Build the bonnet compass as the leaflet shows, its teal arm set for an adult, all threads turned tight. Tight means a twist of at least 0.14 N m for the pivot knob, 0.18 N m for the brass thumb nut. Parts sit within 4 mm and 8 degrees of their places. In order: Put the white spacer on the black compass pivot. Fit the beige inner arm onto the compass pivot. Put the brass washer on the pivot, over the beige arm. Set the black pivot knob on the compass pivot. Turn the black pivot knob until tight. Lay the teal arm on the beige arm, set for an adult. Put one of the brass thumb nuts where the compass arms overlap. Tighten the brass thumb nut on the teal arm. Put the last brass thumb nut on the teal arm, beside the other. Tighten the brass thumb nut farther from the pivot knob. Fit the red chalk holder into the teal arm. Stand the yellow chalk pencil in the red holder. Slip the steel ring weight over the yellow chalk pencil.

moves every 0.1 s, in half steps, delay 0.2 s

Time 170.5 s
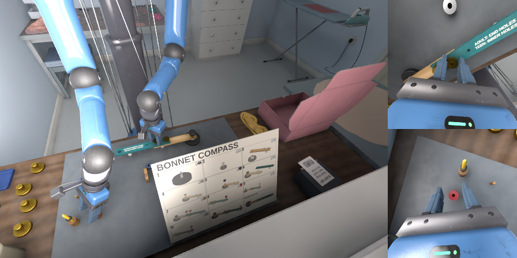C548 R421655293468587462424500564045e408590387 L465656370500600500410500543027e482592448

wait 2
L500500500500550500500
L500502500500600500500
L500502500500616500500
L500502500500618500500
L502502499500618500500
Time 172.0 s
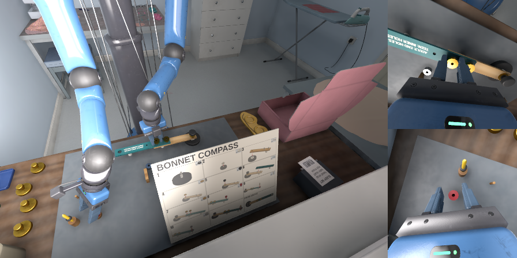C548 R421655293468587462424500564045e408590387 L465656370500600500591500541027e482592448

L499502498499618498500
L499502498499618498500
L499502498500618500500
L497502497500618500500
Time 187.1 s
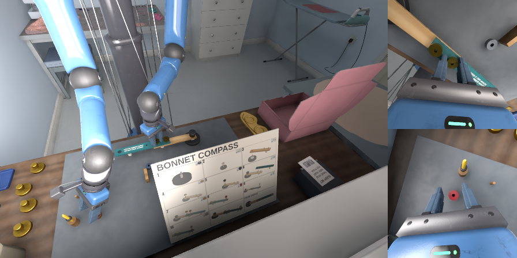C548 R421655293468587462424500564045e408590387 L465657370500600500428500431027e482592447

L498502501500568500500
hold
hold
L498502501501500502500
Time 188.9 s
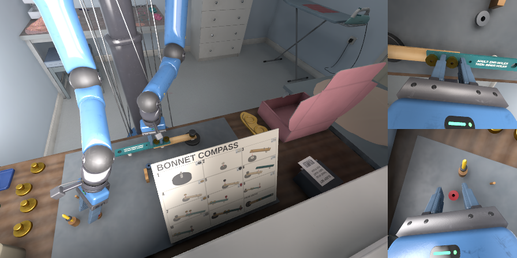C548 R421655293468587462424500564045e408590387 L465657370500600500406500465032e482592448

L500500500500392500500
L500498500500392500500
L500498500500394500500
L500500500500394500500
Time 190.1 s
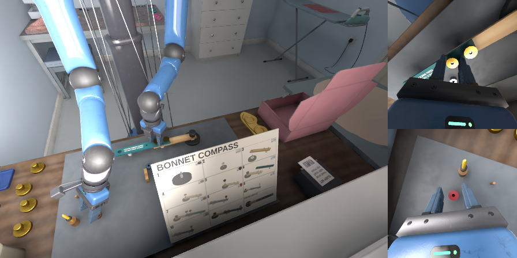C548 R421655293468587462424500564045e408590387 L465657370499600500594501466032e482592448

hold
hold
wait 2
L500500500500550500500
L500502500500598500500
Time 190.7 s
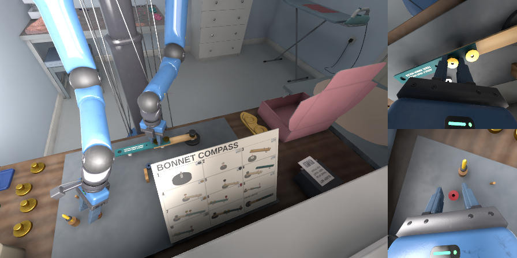C548 R421655293468587462424500564045e408590387 L465657370499600500597501475025e482592448

L500502500500612500500
L500502500499614498500
L500502500499614498500
L500502500500614500500
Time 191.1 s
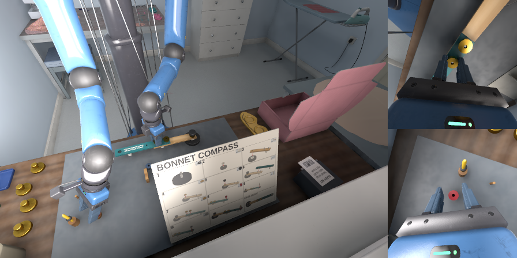C548 R421655293468587462424500564045e408590387 L465657370499600500559501419025e482592447

L500502500500614500500
L500502500500612500500
L500502500498596501500
L500502500498578501500
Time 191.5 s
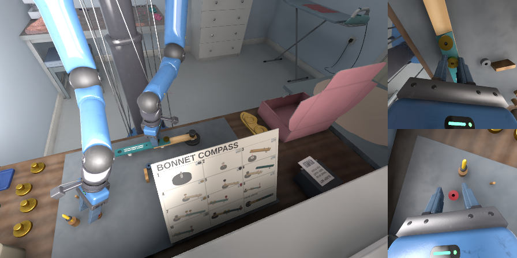C548 R421655293468587462424500564045e408590387 L465657370500600501476500403025e482592447

L500502500497570500500
L500502500498568501500
L499502498500568500500
L499502498500566500500
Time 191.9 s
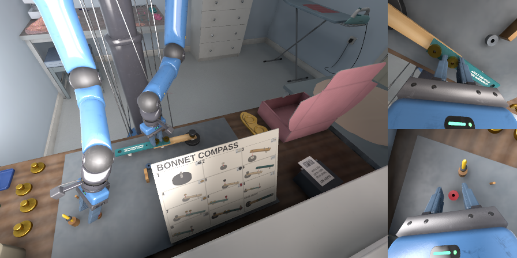C548 R421655293468587462424500564045e408590387 L465657370500600500425500434025e482592448

L499502498498548501500
L499502498498528501500
L499502498498514501500
hold
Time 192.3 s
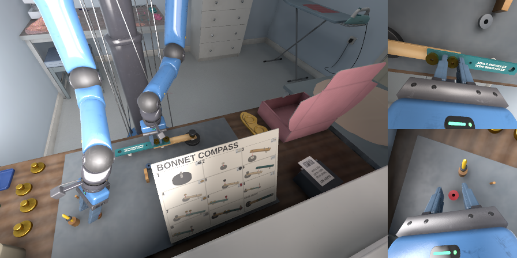C548 R421655293468587462424500564045e408590387 L465657370500600500404500471025e482592447

hold
L499502498498508501500
L499502498498520501500
L499502498498528501500
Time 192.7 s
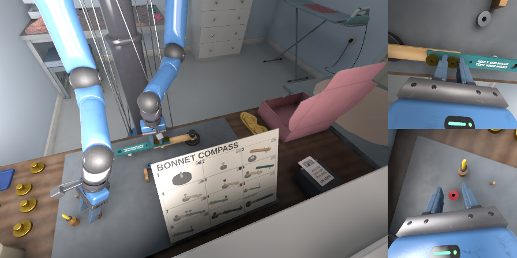C548 R421655293468587462424500564045e408590387 L465657370500600500403500475025e482592447

L499502498498530501500
L499502498498520501500
hold
hold
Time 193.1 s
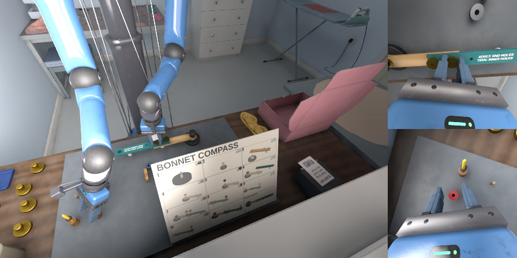C548 R421655293468587462424500564045e408590387 L465657370500600500400500494025e482592447

L499500498500500500510
L499500498500500500507
hold
L500498500498492501500
L500498500498458501500
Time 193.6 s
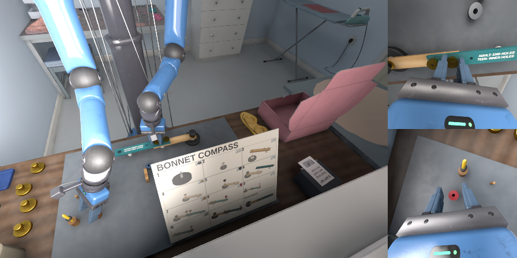C548 R421655293468587462424500564045e408590387 L465657370500600501400500496034e482592447

L500498500500422500500
L500500500500408500500
L500500500500404500500
L500500500502404499500
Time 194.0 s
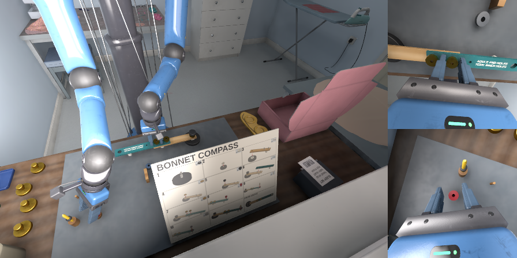C548 R421655293468587462424500564045e408590387 L465657370499600500406499466032e482592448

L500500500502410499468
L498500501500444500500
hold
L500500500
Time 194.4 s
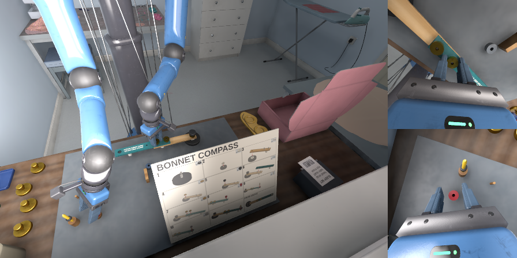C548 R421655293468587462424500564045e408590387 L465657370500600500451500413026e482592447

hold
hold
L500502500500530500500
L500502500500558500500
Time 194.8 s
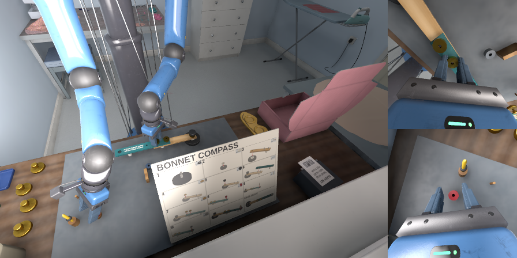C548 R421655293468587462424500564045e408590387 L465657370500600500459500409025e482592447

L500502500500568500500
L500502500500568500500
L500502500500570500500
L500502500500566500500
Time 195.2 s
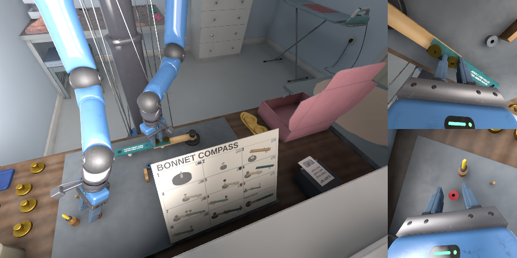C548 R421655293468587462424500564045e408590387 L465657370500600500426500433025e482592447

L500502500500550500500
L500502500500532500500
L500502500500516500500
hold
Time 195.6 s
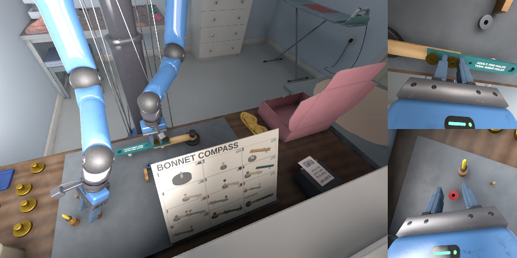C548 R421655293468587462424500564045e408590387 L465657370499600500405500469025e482592447

hold
L500502500500510500500
L500502500500522500500
L500502500500530500500
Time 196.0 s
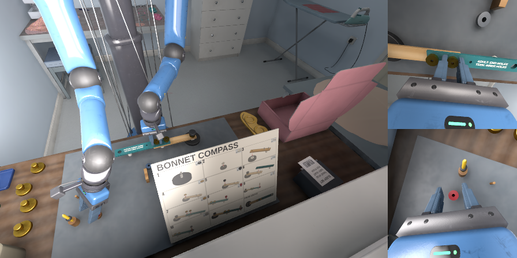C548 R421655293468587462424500564045e408590387 L465657370499600500403500474025e482592447

L500502500499532498500
L500502500499520498500
L499502498500508500500
hold
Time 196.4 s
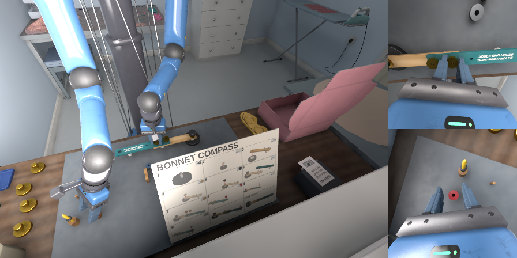C548 R421655293468587462424500564045e408590387 L465657370500600500400500494025e482592448

hold
L500500500500500500510
L500500500500500500507
hold
L500500500500494500500
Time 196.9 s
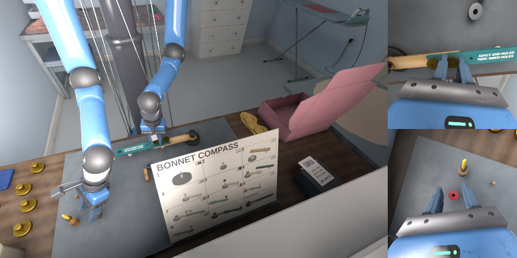C548 R421655293468587462424500564045e408590387 L465657370499600500400499496025e482592447

L500498500500460500500
L500498500500424500500
L500500500500408500500
L500500500500406500500
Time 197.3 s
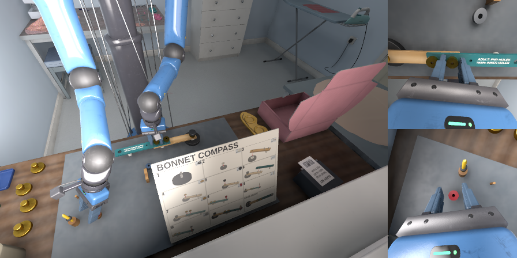C548 R421655293468587462424500564045e408590387 L465657370499600500403499475032e482592447

L498500501500406500500
L498498501500406500500
L500498500502404499500
L500500500502412499468
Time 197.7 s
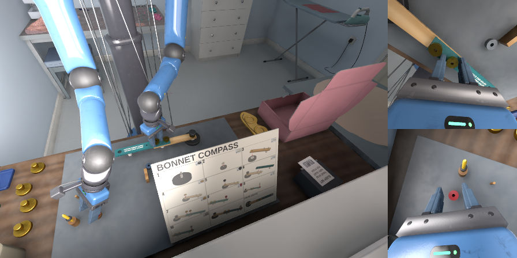C548 R421655293468587462424500564045e408590387 L465657370499600500444499417032e482592448

L500500500500446500500
L500500500500482500500
hold
L500500500500500500500
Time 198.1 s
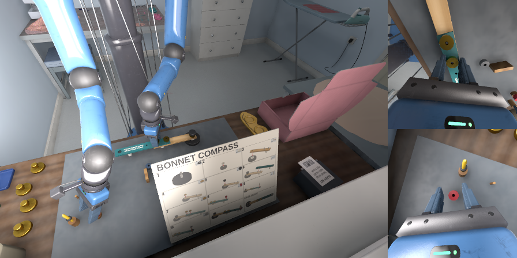C548 R421655293468587462424500564045e408590387 L465657370500600500492500400030e482592448

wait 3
L500502500500530500500
L500502500500558500500
L500504500500568500500
L500504500500570500500
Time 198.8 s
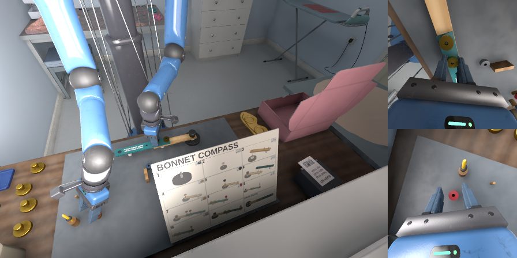C548 R421655293468587462424500564045e408590387 L465657370500600500483500401026e482592447

L500502500500570500500
L500502500500568500500
L500502500500568500500
L500502500500568500500
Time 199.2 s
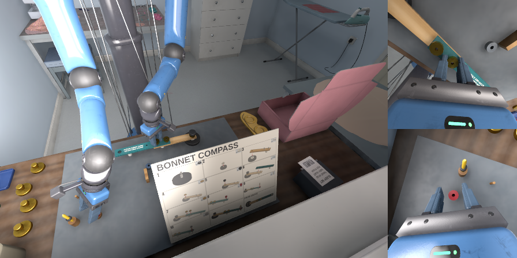C548 R421655293468587462424500564045e408590387 L465657370500600500437500423025e482592447

L500502500500560500500
L500502500500548500500
L500502500500528500500
hold
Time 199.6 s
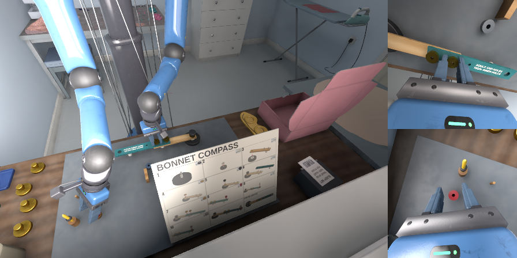C548 R421655293468587462424500564045e408590387 L465657370499600500408500461025e482592447

hold
L500502500500510500500
L500502500500522500500
L500502500499530498500
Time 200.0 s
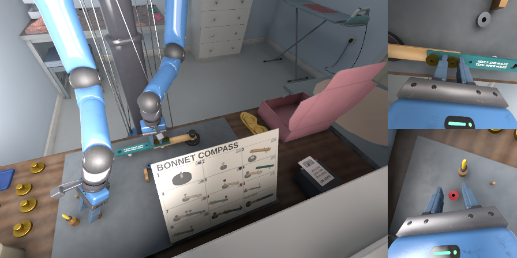C548 R421655293468587462424500564045e408590387 L465657370499600500404499473025e482592447

L500502500499532498500
L500502500500520500500
hold
hold
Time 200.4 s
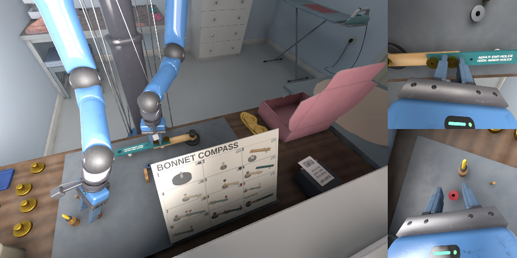C548 R421655293468587462424500564045e408590387 L465657370500600500400500493025e482592448

L500502500500500500510
L500500500500500500507
hold
L500500500500494500500
L500498500500458500500
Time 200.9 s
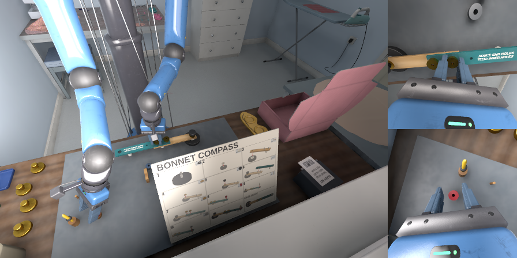C548 R421655293468587462424500564045e408590387 L465657370499600500400499495029e482592448

L500498500500418500500
L500500500500400500500
L498500501500396500500
L498500501500396500500
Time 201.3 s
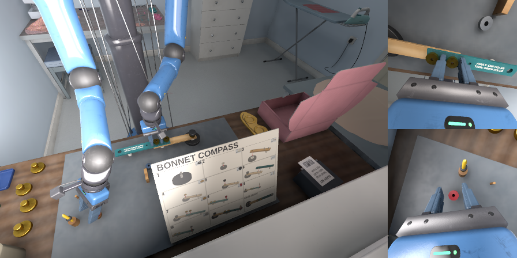C548 R421655293468587462424500564045e408590387 L465657370499600500411499455032e482592448

L500498500502398499500
L500498500502398499500
L500500500500396500500
L500500500500396500500
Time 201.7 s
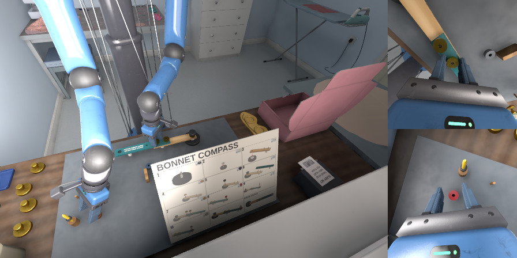C548 R421655293468587462424500564045e408590387 L465657370500600500469500405032e482592448

L500500500500404500468
L500500500500442500500
L500500500500480500500
L500500500
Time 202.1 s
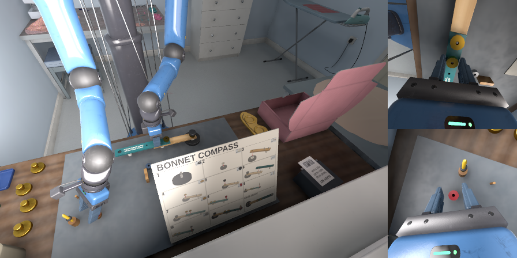C548 R421655293468587462424500564045e408590387 L465657370500600500540500408032e482592448

hold
hold
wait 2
L500502500500548500500
L500502500500598500500
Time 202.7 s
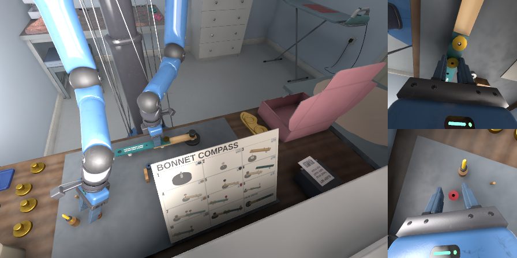C548 R421655293468587462424500564045e408590387 L465657370500600500543500410027e482592448

L500502500500614500500
L500502500500612500500
L500502500500596500500
L500502500500578500500
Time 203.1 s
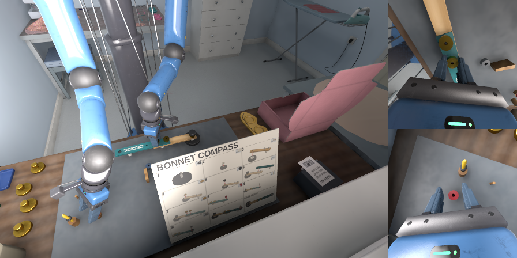C548 R421655293468587462424500564045e408590387 L465657370500600500477500403027e482592447

L500502500500570500500
L500502500500570500500
L500502500500570500500
L500502500500566500500
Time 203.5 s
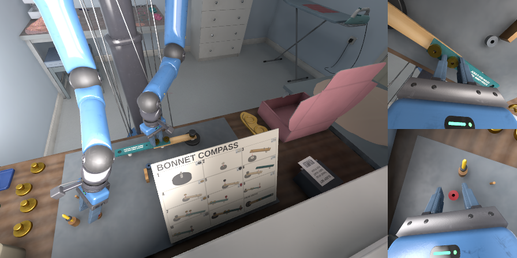C548 R421655293468587462424500564045e408590387 L465657370500600500426500433027e482592447

L500502500500550500500
L500502500500532500500
L500502500500516500500
hold
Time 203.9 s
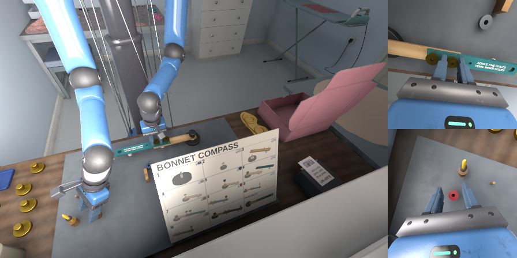C548 R421655293468587462424500564045e408590387 L465657370500600500405500469027e482592447

hold
L500502500500510500500
L500502500500520500500
L500502500500528500500
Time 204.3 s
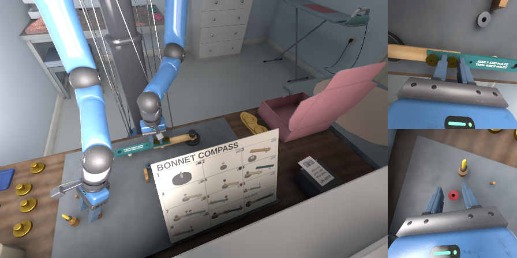C548 R421655293468587462424500564045e408590387 L465657370500600500403500474027e482592447

L500502500500532500500
L500502500500522500500
hold
hold
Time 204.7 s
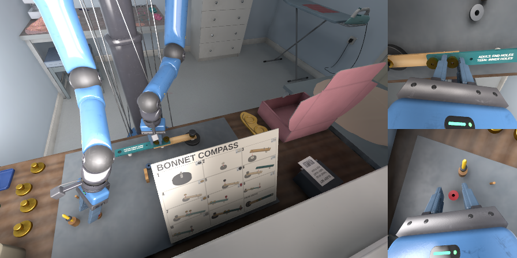C548 R421655293468587462424500564045e408590387 L465657370500600500400500494027e482592447

L500500500500500500510
L500500500500500500505
hold
L500498500500492500500
L500498500500450500500
L500498500500406500500
L500500500500388500500
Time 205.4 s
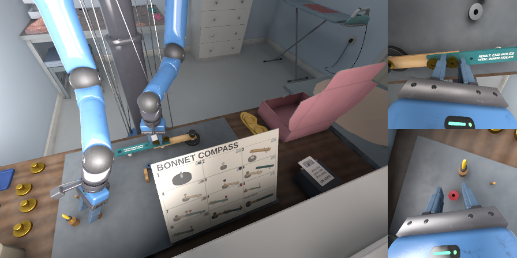C548 R421655293468587462424500564045e408590387 L465657370500600500400500493037e482592447

L498500501500384500500
L498500501500384500500
L500500500500384500500
L500500500500384500500
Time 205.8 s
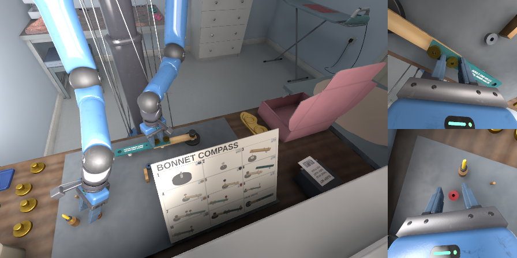C548 R421655293468587462424500564045e408590387 L465657370499600500443500418032e482592448

L500500500500382500500
L500500500500384500500
L500500500500384500500
L500498500501384502500
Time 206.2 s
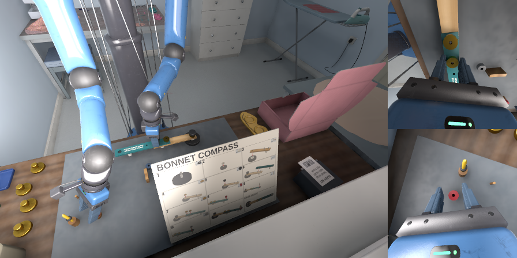C548 R421655293468587462424500564045e408590387 L465657370500600500518500402032e482592448

L500498500501392502468
L500500500500432500500
hold
hold
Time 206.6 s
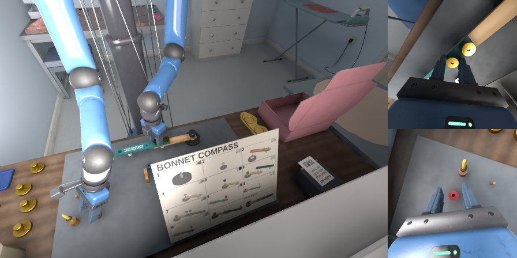C548 R421655293468587462424500564045e408590387 L465657370499600500589500455032e482592448

hold
hold
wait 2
L500502500500548500500
L500502500500596500500
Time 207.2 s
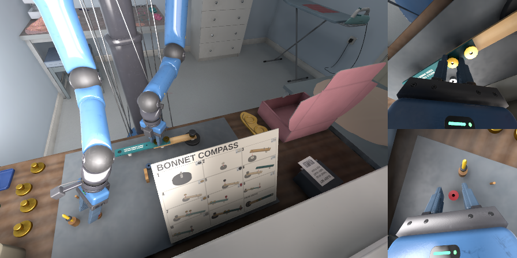C548 R421655293468587462424500564045e408590387 L465657370500600500591500458026e482592448

L500502500500612500500
L500502500500614500500
L500502500500616500500
L500502500500614500500
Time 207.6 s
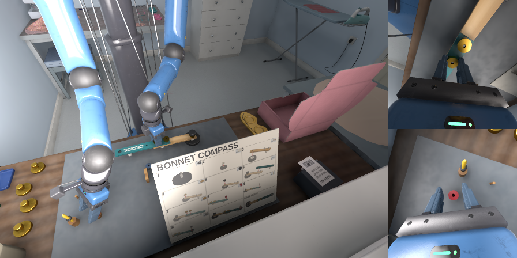C548 R421655293468587462424500564045e408590387 L465657370499600500554500416026e482592448

L500502500500600500500
L500502500499582498500
L500500500499572498500
L500500500500568500500
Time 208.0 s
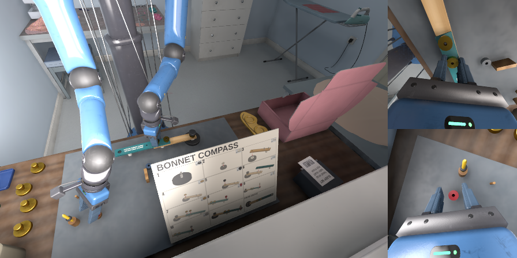C548 R421655293468587462424500564045e408590387 L465657370499600500477500403027e482592447

L499500498498570501500
L499500498498570501500
L500500500500570500500
L500500500500568500500
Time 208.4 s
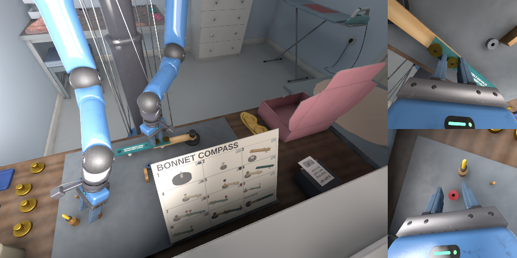C548 R421655293468587462424500564045e408590387 L465657370500600500431500428028e482592448

L499500498500550500500
L499500498500530500500
L500500500500516500500
hold
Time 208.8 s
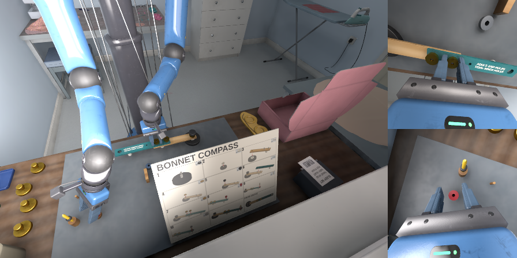C548 R421655293468587462424500564045e408590387 L465657370500600500406500467026e482592448

hold
L499500498500512500500
L499500498500522500500
L500500500498530501500
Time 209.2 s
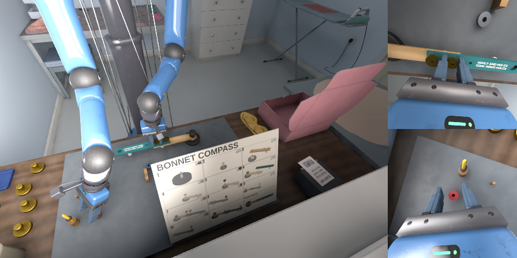C548 R421655293468587462424500564045e408590387 L465657370500600500404500473026e482592447

L500500500498534501500
L500500500500522500500
hold
L500500500500504500500
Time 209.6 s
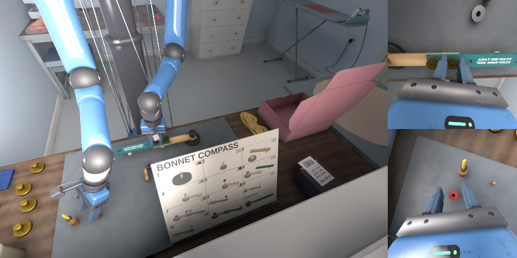C548 R421655293468587462424500564045e408590387 L465657370499600500400499492027e482592448

hold
hold
L500498500500502500510
L500496500500502500506
